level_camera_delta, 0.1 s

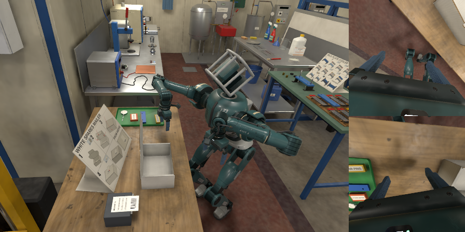R -26 797 1121, 0 100 0, 39 0 -92, 93. L 227 727 780, 0 100 0, -58 0 81, 110. Base. Camera 1721, 3 55 84, 100 -5 0

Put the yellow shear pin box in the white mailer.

R487509547500542500465 L500500500 B500500500
